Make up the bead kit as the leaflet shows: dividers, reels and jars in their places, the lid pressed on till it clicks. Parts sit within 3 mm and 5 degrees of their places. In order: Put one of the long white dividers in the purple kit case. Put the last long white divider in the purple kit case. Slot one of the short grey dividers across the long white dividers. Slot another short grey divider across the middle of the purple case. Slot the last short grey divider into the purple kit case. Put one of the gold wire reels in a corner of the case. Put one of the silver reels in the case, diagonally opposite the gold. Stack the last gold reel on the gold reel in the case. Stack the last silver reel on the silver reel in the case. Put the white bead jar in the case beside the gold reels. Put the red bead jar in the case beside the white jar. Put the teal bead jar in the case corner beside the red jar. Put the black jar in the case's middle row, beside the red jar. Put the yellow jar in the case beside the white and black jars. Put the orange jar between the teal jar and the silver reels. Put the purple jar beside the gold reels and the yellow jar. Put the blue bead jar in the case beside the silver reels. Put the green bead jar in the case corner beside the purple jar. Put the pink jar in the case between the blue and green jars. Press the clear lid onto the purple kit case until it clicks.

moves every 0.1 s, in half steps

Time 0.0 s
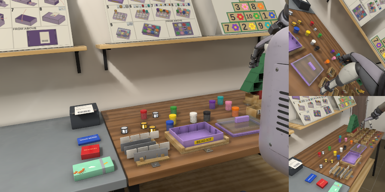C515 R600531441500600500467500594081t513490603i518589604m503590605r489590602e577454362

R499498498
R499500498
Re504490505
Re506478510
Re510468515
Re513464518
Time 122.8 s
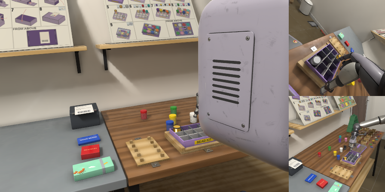C515 R552568440499600498405498469061t513489603i513589604m505537563r492534555e625503403

R471498627
R471502624
R473512614502500499500
R477522595
R483530563504500499500
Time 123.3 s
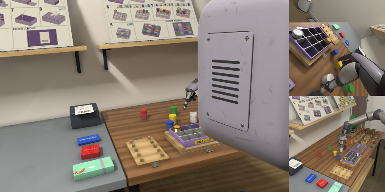C515 R547570466500600499405500469061t513489603i513589604m505537563r492534555e603497418

R491530532
R498520510503502500500
hold
hold
hold
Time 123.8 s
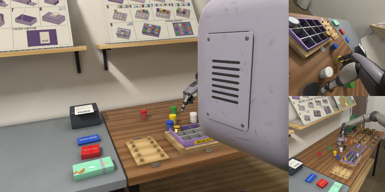C515 R546574470500600500405500470061t513489603i513589604m505537563r492534555e598499420

hold
hold
R500498497
hold
R500496497
hold
R500498497
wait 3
Rt500505502i500489502
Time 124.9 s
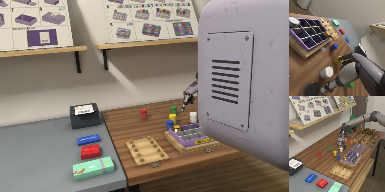C515 R546574470500600500405500470061t513489603i513588604m505537563r492534555e599499420

Rt500512502i500482502
Rt500512501
Rt500510500i500489500
Ri500497500
Rt500504499i500496500
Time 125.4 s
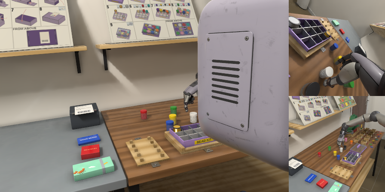C515 R546574470500600500405500470036t513504606i513569606m505537563r492534555e599499420

Rt500503498i500496500
Rt500508500
Rt500500499
Rt500505500i500492499m500500498r500500499
Ri500499500m500500499r500499500
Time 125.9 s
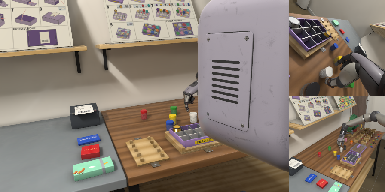C515 R546574470500600500405500470028t513509604i513562605m505537562r492534555e599499420

Rt500505500m500500501
Rm500500501r500500501
hold
hold
R500510497
R502522499
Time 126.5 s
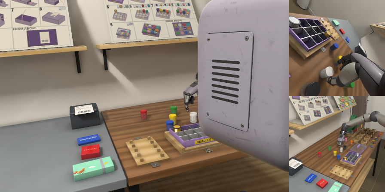C515 R546575470500600500405500470025t513513604i513565606m505537562r492534556e599499420

R502530499
R502528499
hold
R500508497
hold
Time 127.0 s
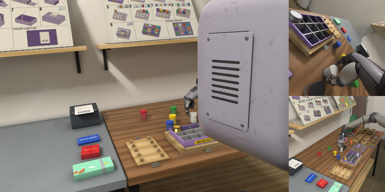C515 R547579470500600500405500470025t513513604i513565606m505537562r492534556e597502421

Rt500504500i500495500
R499498498t500505500
Rt500505500i500494500
Rt500504500i500494500
Rt500504500i500494500
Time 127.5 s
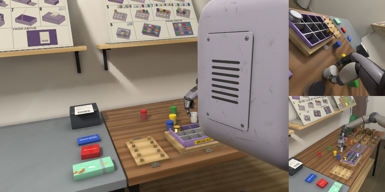C515 R547579470500600500405500470017t513518605i513558606m505537562r492534556e597502421

Rt499500500i500498500
Rt500504499i500495498m500500499r500500499
Rt501507499i501492498m500500497r500500497
hold
Rt501509498m500500497
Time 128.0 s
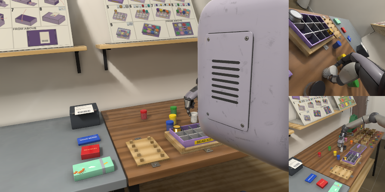C515 R547579470500600500405500470016t513518605i513556605m505537560r492534553e597502421

Rm500500497r500500498
Rr500500498
Rt500507499i500492498m500500497r500500498
hold
Ri501492498m500500498r500500498
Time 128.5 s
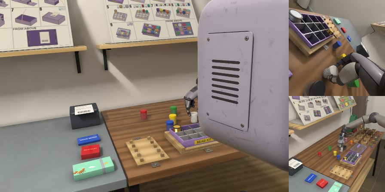C515 R547579470500600500405500470015t513519604i512557605m505537556r492534551e597502421

R499492498
R499482498
R499466496500494500500m500501499r500501499
R498448491500484500500
R494436481500474500500
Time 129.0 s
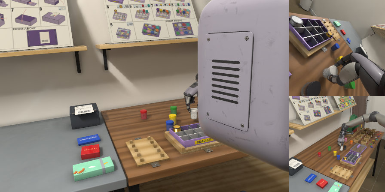C515 R547574469500600500406500465016t513518605i513556605m505538554r492535549e598500421

R488432468500468500500
R483438456500464500500e510478494
R480452451500460500500
R478468445500458500500
R476480439499456498500
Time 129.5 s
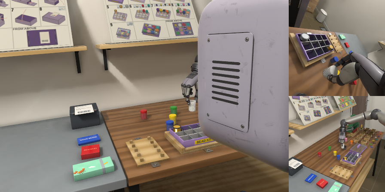C515 R543563460500600500419500441016t513519605i513556605m505538554r492535549e599495419

R470488430499456498500
R468492421499456498500
R468496421500458500500
R472498426500458500500
R476502433500462500500
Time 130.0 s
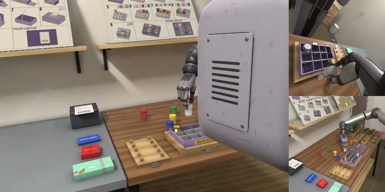C515 R537562445500600500442501419016t513519605i513556605m505538554r492535549e598492419

R476504436500466500500
R478508445500476500500
R483514459500484500500
R490516474
R495512486498496501500
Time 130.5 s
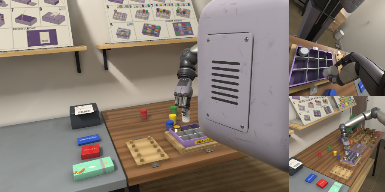C515 R533565436500600501454501411016t513519605i513556605m505538554r492535549e596492420

R498504494
hold
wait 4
R500506497
R500516494
R500528494
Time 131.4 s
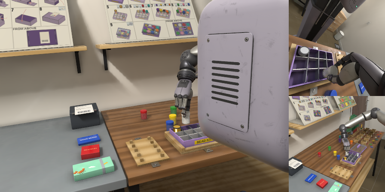C515 R533567436500600500455500411016t513519605i513556605m505538554r492535549e596492420

R499538496
R500544497
R500542497
R500536497
R499524498t501506499i501495499
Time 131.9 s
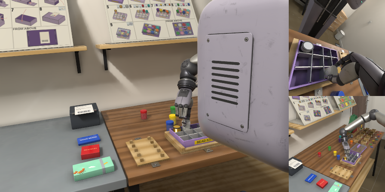C515 R533575436500600500455500411016t513519605i513556605m505538554r492535549e594496421

R499514498t500502500i500498500
Rt500499500i500501500
Rt500498500i500502500
Rt500497500i500503500
Rt500496500i500503500
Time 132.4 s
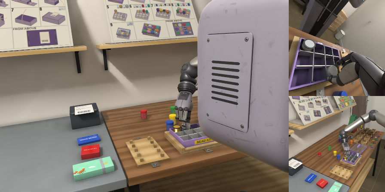C515 R533577436500600500455500411019t513516605i513559606m505538554r492535549e593496422

Rt500498500i500504500m500499502r500500502
Rt500500499m500499504r500499504
Rt500501500m500499506r500499505
Rt500501500m500500505r500499504
Rm500500504r500500503
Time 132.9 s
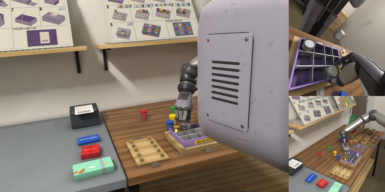C515 R533577436500600500455500411022t513515604i513563606m505537560r492534554e593496422

hold
hold
R500484497
R497468500500502500500t500498500i500502500
R489456512500510500500
R477452525500520500500
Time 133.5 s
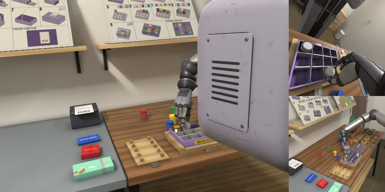C515 R533573436500600500453500412023t513514604i513564606m505537562r492534555e594495421

R472464535502524499500
R469476538502526499500
R472488532500532500500
R476494527500538500500
R477496525500544500500e506506500
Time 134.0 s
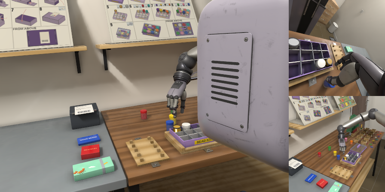C515 R527568443500600500436500423024t512514604i513565606m505537562r492534555e592493422

R477496528501546502500
R472496535501546502500
R468498542501546502500
R462498547500546500500
R459498550500546500500
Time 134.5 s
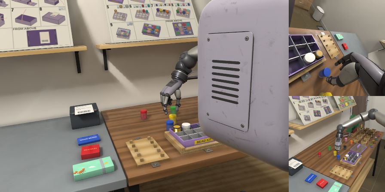C515 R521568452500600500414500449024t512514604i513565606m505537562r492534555e591494422

R457498551500546500500
R458498553501546502500
R458498553503546500500
R458498553503546500500
R458498553502546499500
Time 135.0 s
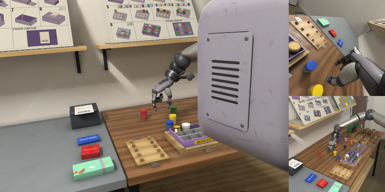C515 R513568463500600500402500480024t512514604i513565606m505537562r492534555e583494423

R457498551500546500500
R457498551500544500500
R457498551501544502500
R459498550501546502500
R463498546503546500500
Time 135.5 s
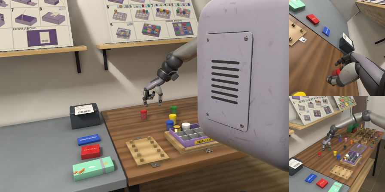C515 R504568475500600500401500513024t512514604i513565606m505537562r492534555e573494424

R468500539502546499500
R472500532502546499500
R477500525500546500500
R479502524501544502500
R475508532501536502500
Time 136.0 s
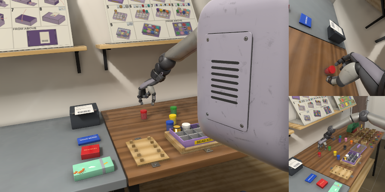C515 R499569482500600499411501545024t512514604i513565606m505537562r492534555e563492423

R469516541503530500500
R471526534502522499500
R480530520502518499500
R490522506
hold
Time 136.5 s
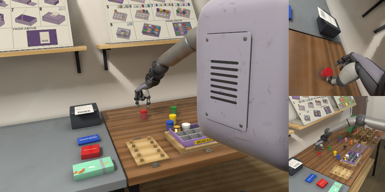C515 R494574488500600500420500560024t512514604i513565606m505537562r492534555e554499422

hold
hold
R500512497
R502522499
R503530497500502500500
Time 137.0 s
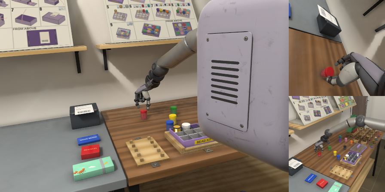C515 R494576488501600500420500560024t512514604i513565606m505537562r492534555e554501422

R502526499
R502518496
R500508497
hold
Rt500505500i500495500
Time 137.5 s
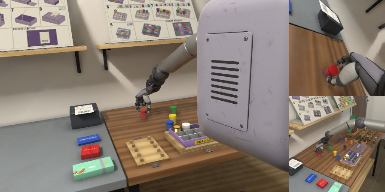C515 R494580488500600500420500561024t512514604i513565606m505537562r492534555e553503422

Ri500494500
Rt500505500i500494500
Rt500505500i500494500
Rt500504500i500494500
Rt500501500i500496499
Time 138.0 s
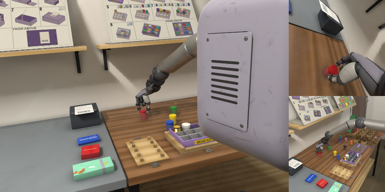C515 R494580489500600500420500561016t513519605i513558606m505537562r492534555e553503422

Rt501505499i501493498m500500499r500500499
Rt501507498i501492497m500500497r500500497
Rt501510498i501492498
Rm500500497
Rt500508499m500500497r500500498
Rr500500498
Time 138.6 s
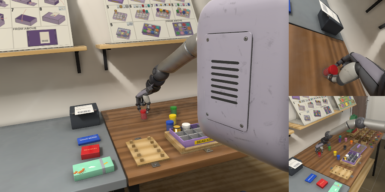C515 R494580488500600500420500561015t513519605i513557605m505537558r492534552e553503422

hold
Rt500508498m500500498r500500498
hold
R499492498
R500480497m500501499r500501499
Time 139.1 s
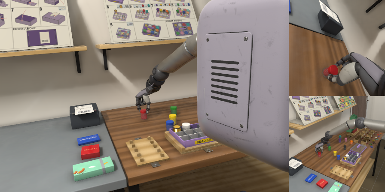C515 R494579489500600500420500561015t512519604i513557605m506537555r492534549e553503422

R502462496500498500500
R505442490
R518426479500494500500
R541418456500492500500
R565428432500490500500
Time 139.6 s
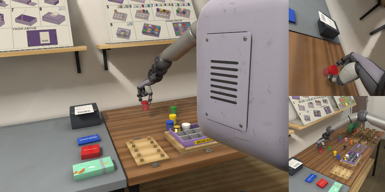C515 R498567485500600500418500558015t512519604i513557605m506538555r492535549e558491422

R583450413500490500500
R591474401500490500500
R595490396498490501500
R596498394497492500500
R597498396497492500500
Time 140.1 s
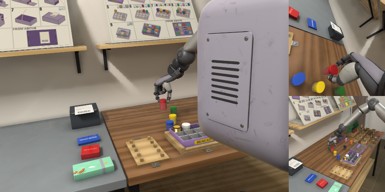C515 R517562464500600501415499553015t512519604i513557605m506538555r492535549e578472416

R597500396499492498500
R599498397499490498500
R593502400499490498500
R588504406499490498500
R570510422
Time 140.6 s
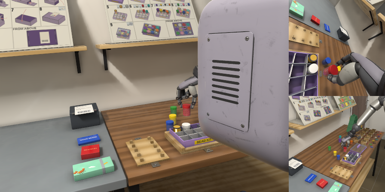C515 R537563444500600500412500547015t512519604i513557605m506538555r492535549e597464406

R549516446
R526518469499498498500
hold
hold
hold
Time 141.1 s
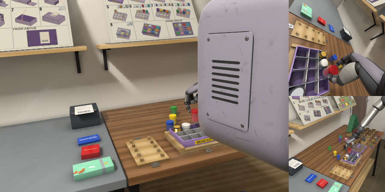C515 R542565439500600500411500546015t512519604i513557605m506538555r492535549e602464404

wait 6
R497500500
hold
hold
hold
hold
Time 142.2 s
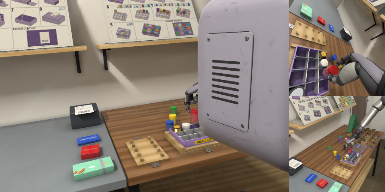C515 R542566439500600500411500546015t512519604i513557605m506538555r492535549e602464404

R497508500
R497518500
R496530501
R497538500
R497544500
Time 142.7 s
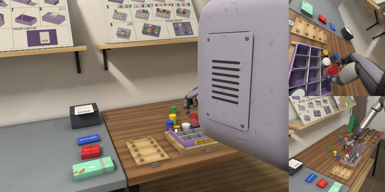C515 R541571439500600500411500546015t512519604i513557605m506538555r492535549e600467407

R499546498
R499538498
R499528498t501506499i501494499
Rt500502500i500498500
R500506497t500499500i500501500
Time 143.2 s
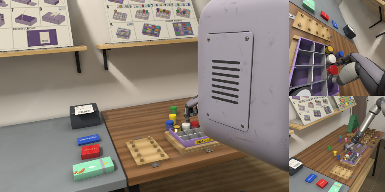C515 R541578439500600500411500546016t512519604i513558606m506538555r492535549e599472411

R499500498t500498500i500502500
Rt500497500i500503500
Rt500497500i500503500
Ri500503500
Rt500499500i500503500
Ri500503500
Rt500501500i500503500
Ri500503500
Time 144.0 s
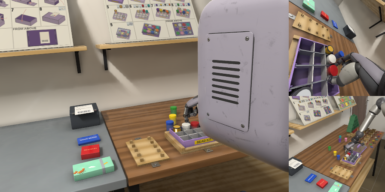C515 R541578439500600500411500546021t512516604i513562605m506538555r492535549e599472411

hold
hold
R499484498
R500466503t500498500i500505500m500500502r500500501
R504452520500504500500i499503500m500499504r500499504
R510450542500508500500m500499506r500499505
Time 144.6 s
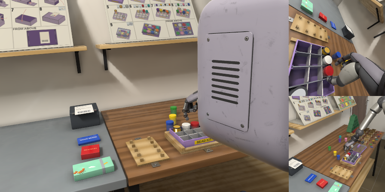C515 R542572441500600500412500547024t512514604i513566605m506537557r492534551e600469409

R513460566500518500500i500499500r500499504
R517474583500526500500m500500503r500500503
R520486602500532500500m500500502
R523494621502534499500
R528498632502534499500
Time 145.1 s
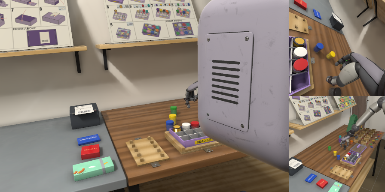C515 R546568461500600500422500563024t512514604i513565605m506537562r492534555e600470409

R528498638500532500500
R529498639501532502500
R529498639501532502500
R532498640503532500500
R531498638502532499500
